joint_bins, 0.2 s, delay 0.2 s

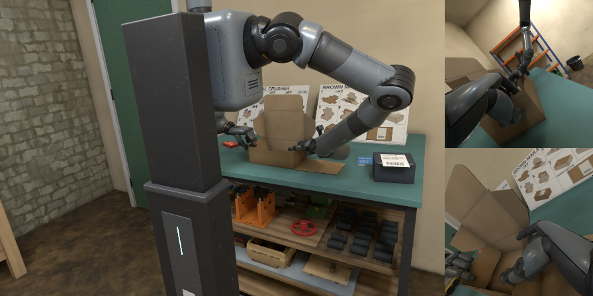R joints 22 61 -75 102 68 22 65, 485 -106 73, 5 96 -27, 99 -7 -9, 54, tips 25 -2 124, 28 94 126, 6 43 75, -13 40 66. L joints 8 28 -16 91 97 -75 -83, 459 94 62, -1 -52 -85, 1 85 -52, 3, tips 15 -35 122, 25 -63 125, 6 -45 63, -14 -43 56. Torso joints 760. Base. Camera -665 -506 482, 79 53 -30, 53 -84 -10

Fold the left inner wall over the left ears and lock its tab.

128 128 128 128 128 128 128 147 128 128 128 128 131 127 128 128 128 128 128 128 128 128 128 128 128 128 128 0 128 128 128 128 128 128 128 128 128 128 128 128 128 128 128 128
